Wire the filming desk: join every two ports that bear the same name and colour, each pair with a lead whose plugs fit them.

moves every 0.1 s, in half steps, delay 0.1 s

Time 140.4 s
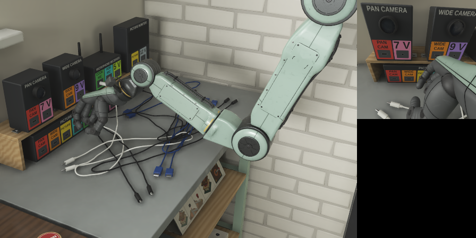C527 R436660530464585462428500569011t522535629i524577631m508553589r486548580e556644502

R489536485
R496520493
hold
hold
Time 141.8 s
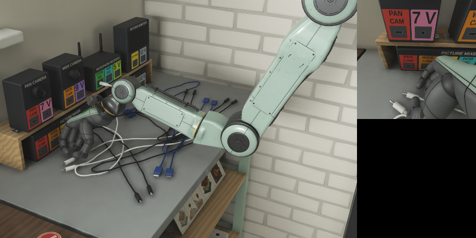C527 R429675521474584452425514565011t522535629i524577631m508553589r486548580e548641503

R496510506503508503500
R489504512507516508500
R487504513513516513500
R491506511515514514500
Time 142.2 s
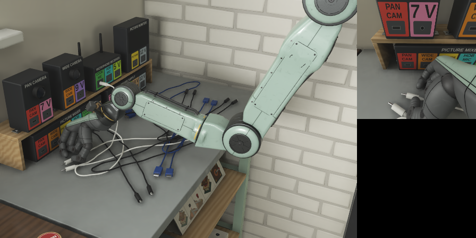C527 R427677522469584456429510569011t522535629i524577631m508553589r486548579e550642501

R497506503509508509500
R503506497
Rr501501501
hold
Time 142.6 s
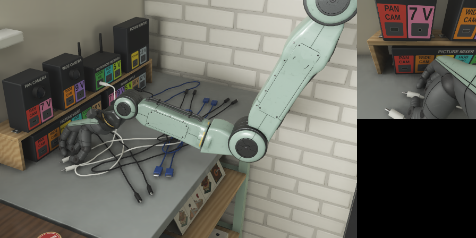C527 R426678524461585464433500574010t522536628i524577630m508553589r486548580e553643499

hold
Rt500503500i500497500
Rt500504500i500495500r499500500
hold
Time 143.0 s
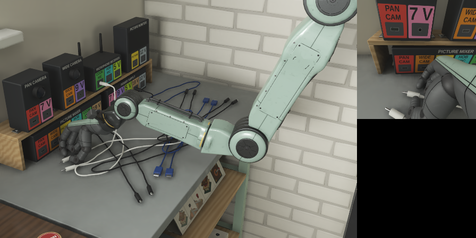C527 R426678523461585465433500574009t522536628i524577631m508553589r487549580e553644499

Ri501495500
Ri500495500
Ri500495500
Rt499502501i500495500
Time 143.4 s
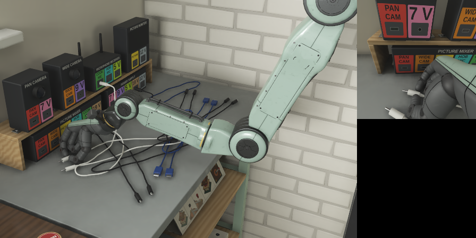C527 R426678523461585465433500574003t523540628i524571631m508553589r486549580e553644499

Rt499503501i500495500
Rt499504500i500495500
Rt499501499i500498499r501500499
Rt500503498i501496497m500500497r500500496
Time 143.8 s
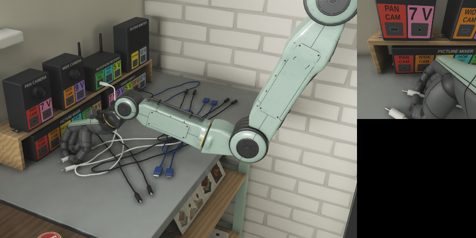C527 R426678523460585465433500574000t523541629i524567632m508553589r486549580e553644499

Rt500504498i501496497m500500496
R502502499t500505498i501495497r500500496
R502494499i501496498m500500496r500500497
R500486500t500504499m500500496r500500497
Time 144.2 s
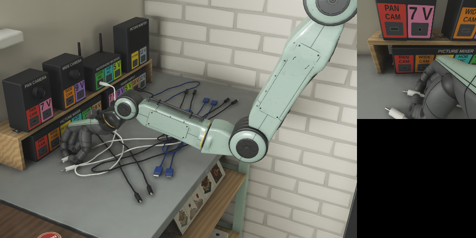C527 R426678523461585465433500574000t523541628i525566630m508553586r486549576e553644499

R500478500t500502499i500498499r500500497
R500480500m500500496r500501497
Rm500500498
Rm501500500r500501500
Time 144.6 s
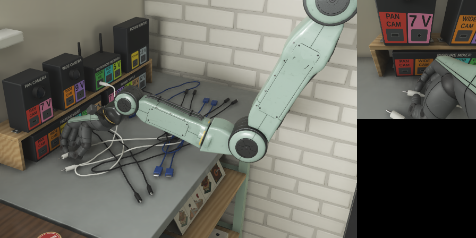C527 R426675523461585464433500574000t522541628i525566631m508553582r486549573e553643499

hold
hold
R504482505500506500500t501504498i501496498
R509466509500512500500t501505498i501495498m499501497r500500498
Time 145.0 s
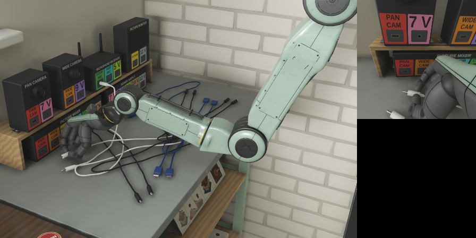C527 R426674524461585464433500575000t522541628i525566631m509553581r486550572e553643499

R516468516500522500500m499500497r500501497
R522476520500532500500m500500496
R524484521500538500500t501506498i501495497m500501497r500501497
R523488524500542500500t501507498i501494497
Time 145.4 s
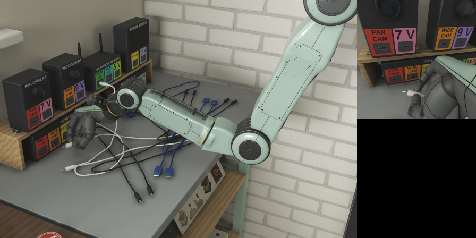C527 R430667528454585473449500586000t523541628i525566631m508553578r486551570e554644498

R524494528502542499500t501508497i501493496
R524498528502542499500t501509496i501492496
R522500528500542500500t501511495i502490494
R520500529500542500500t501512495i502489494
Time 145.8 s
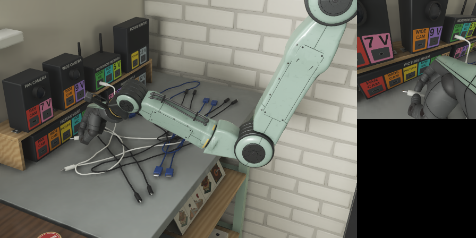C527 R435666534448584489479500598000t523542628i525566631m508554576r486551568e556645495

R520504529500542500500m500500499
R520506529499542498500
R517506532501542497500
R515508533502542499500
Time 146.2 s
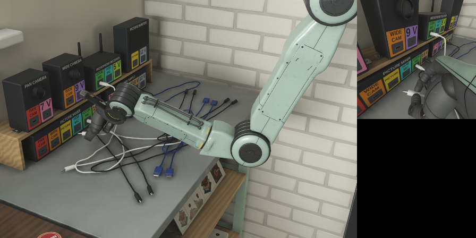C527 R439667542447584506511500599000t522542629i525566631m508554576r486551568e553644495

R511512532500542500500
R507514534500540500500t501511495i502489494
R501516534499534498500t501512494i502488493
R494516532499528498500t501510495i502490494r500501499
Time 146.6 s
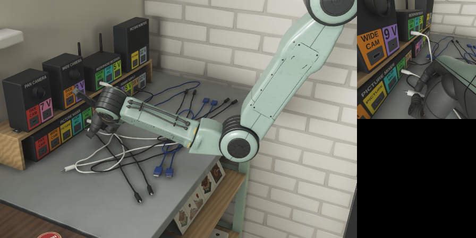C527 R442670550451584522541500591000t522542629i525566631m508554575r486551568e545641495

R485516526500516500500t501509496i502491495
R483516518500506500500t500506497i501494497
R489508510
hold
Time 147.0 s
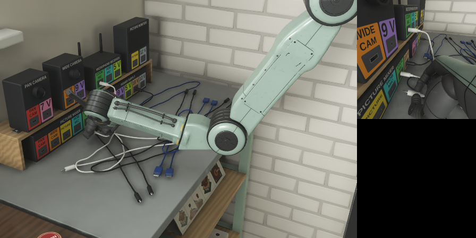C527 R439673555453584527551500586000t522542629i525566631m508554575r486552567e538637497

hold
hold
hold
hold
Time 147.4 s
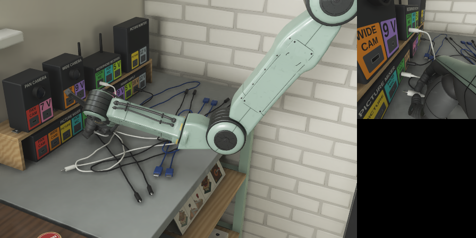C527 R438673555453584527550500586000t522542629i525566631m508554575r486552567e537637497

R491502505
R480502511500502500500
R478500511
R482500508
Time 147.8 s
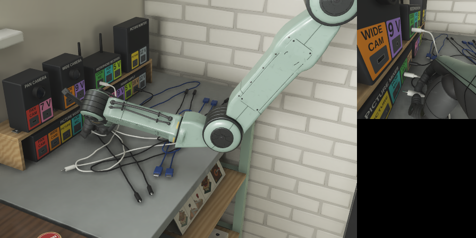C527 R436673557454584527551500586000t522542629i525566631m508554575r486552567e535635498

R487500506
R491498505500500500500
R494498502
R494500502
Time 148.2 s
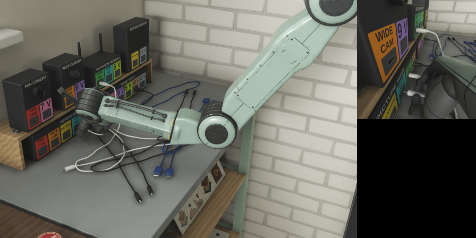C527 R433673558454584527551500586000t522542629i525566631m508554575r486552567e531633499

hold
hold
Ri501493497
Rt501506498i501494497
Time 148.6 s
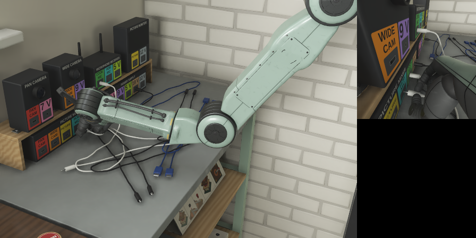C527 R433673558454584527551500586000t522542629i525566631m508554575r486552567e531633499

Rt501507497i501492496m500500501r500499501
Rt502512494i502488493m500499502r500499502
R498498501500502500500t503518490i504483489
Rt502515492i503485491m500499500r500500501
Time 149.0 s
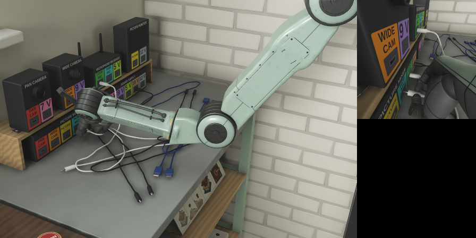C527 R433673558454584527551500586000t522542629i525566631m508554577r486551568e531633499

R496498501t503517491i504483490m500501499r500500499
R494498502500502500500t503520489i504481488
R491498505t504523487i505478485
R485498507500502500500t505526485i506476483
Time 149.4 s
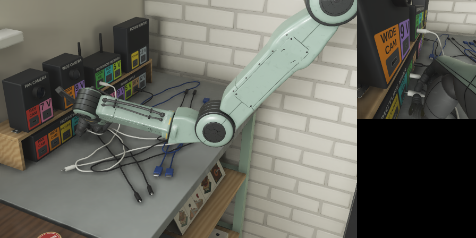C527 R432673558455585528553500585000t521542629i525566631m508554576r486551568e530632499

R480498511500504500500t505528482i506474480
R478498511t506529481i507472478
R475498515
R477498514
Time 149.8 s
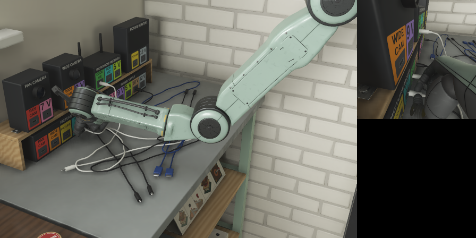C527 R430673559455585529554500584000t519543628i524566632m508554576r486551568e527630500

hold
hold
R491500505
R497500503
R501502502
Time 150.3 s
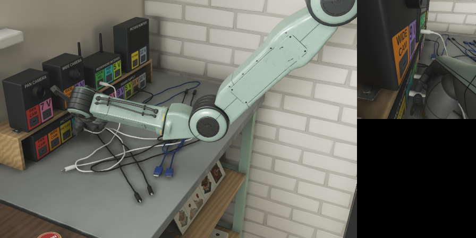C527 R429673559455585529554500584000t519543628i524566632m508554576r486551568e526629500

R502502499
hold
hold
Rt507527483i507473479r500501500
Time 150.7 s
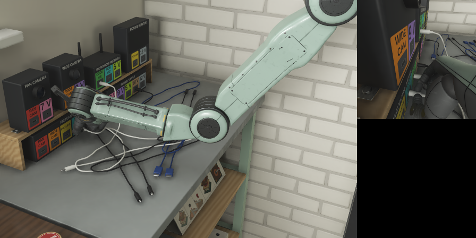C527 R430673559455585529554500584000t520543629i525566632m508554576r486551568e526630500

R499502503t505521488i504481485m500499503r500499502
R497502503t503507496i501496494m500498509r500497507
Rt502496500i499507498m500500509r500498508
R501500502t503494501i499509499m500500507r500499507
R508500497t503493501i499509500m500501504r500500506
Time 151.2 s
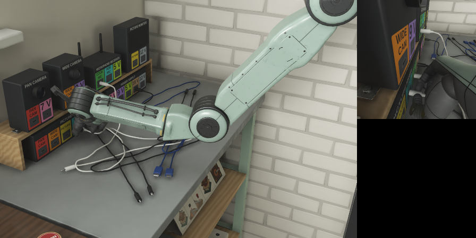C527 R429673559455585529554500584000t521542628i524569630m508553584r486549574e526629500

R522498491i499505501
R534492482t500499500i500501500m500500502r500499504
R541476478m500500502
R546464478t499501500i500499500r500500501
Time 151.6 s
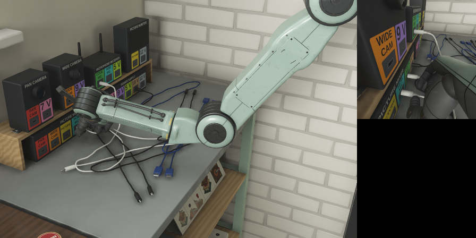C527 R435672557455585529554500584009t523537629i524576631m508553587r486548580e530633498

R539460483m500499502
R527462487r500500499
R512476492
R503494497
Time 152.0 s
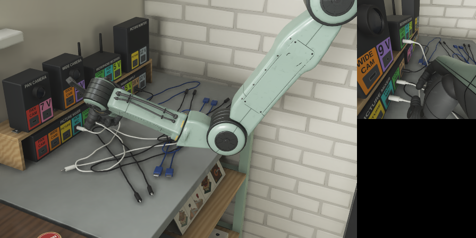C527 R442663553455584529554500584007t522537629i524575631m508552590r486548580e537637496

hold
hold
R521490493500498500500t500498500i500502500
R543478490500494500500t500494500i499506500
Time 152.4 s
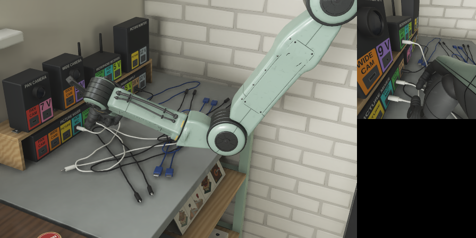C527 R443663553455585529554500584007t522537629i524575631m508552590r486548580e537637496

R556476496498482501500t500491500i499509500
R559478506496468501500t500489500i499511500
R560480516494458500500t499489502i498511502
R559484527494450500500t496489509i497511508
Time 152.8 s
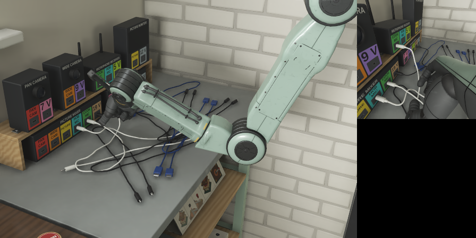C527 R455658552450585518538502593022t522527629i522586631m508552590r486548580e550643496

R556488534494444500500t496489514i497510513
R546492537494444500500t498489516i498510516
R539494540494446500500t503489512i500507511
R533498542493448498500t503490506i501510506
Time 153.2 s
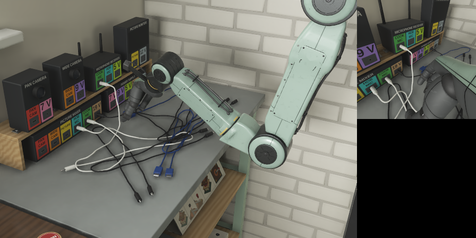C527 R466655559449585492497507600044t518513645i519600647m508552590r486548580e566647498

R527500544495446497500t501489502i500510501
R524504547495444497500t501489500i500512500
R518508555494442496500t501488500i500511500
R511512559494440494500t499488499i500511499
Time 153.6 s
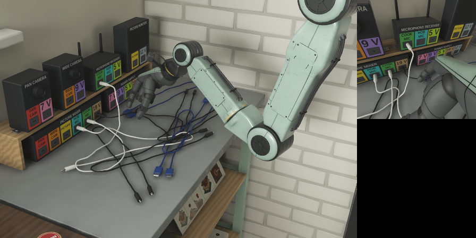C527 R472656568459585468457512589064t521500649i519613650m508552590r486548580e568647506

R501516559496446495500t498489499i500510499
R487520557497454497500
R479520543499472496500
R478518528
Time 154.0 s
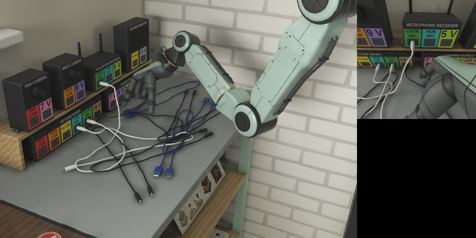C527 R472660580477585453427517566082t519487648i519625648m508552590r486548580e560640524

R485512511502500499500
R492504503
hold
hold
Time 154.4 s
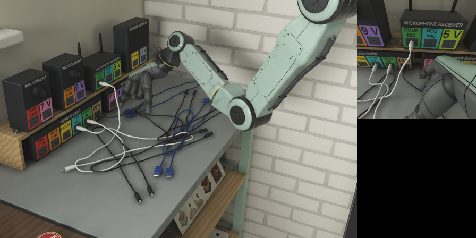C527 R470662582479585453426518565082t519487647i519624649m508552590r486548580e557637528

hold
hold
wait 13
R499506496
R497516491
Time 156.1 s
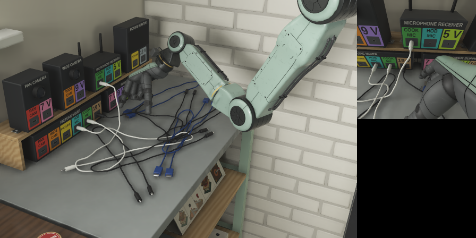C527 R470662582478585453426517565082t519487647i519624649m508552590r486548580e557637528

R493526485
R493530485
R498528488
R504520492
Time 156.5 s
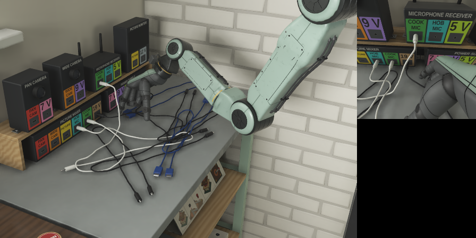C527 R468668579478585453426517565082t519487647i519624649m508552590r486548580e557639525

R509510491
R516504486
R522502478
R528502472
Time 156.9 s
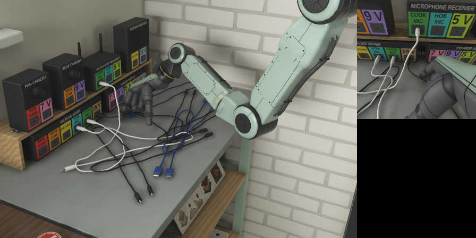C527 R471670577478586453426517565082t519487647i519624649m508552590r486548580e560640522

R532504468
R534504468
R533504466
R533502466
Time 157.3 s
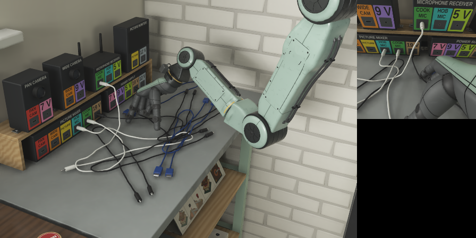C527 R478670570478586453426517566082t519487647i520624649m508552590r486548580e565644516

R534502468
R534500468
R532500468
R530502469
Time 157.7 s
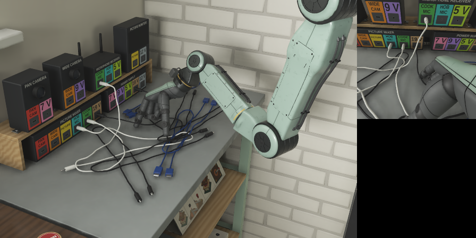C527 R485671563478586453426517566082t519487647i520624649m508552590r486548580e572647508

R523502475
R516500484
R505498496
R496494506
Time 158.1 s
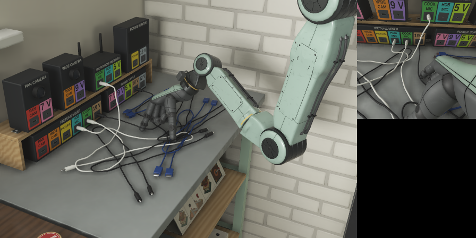C527 R490671558478586453426517566082t519487647i520624649m508552590r486548580e576648503

R491484509
R491476511
R499468517
R508464525
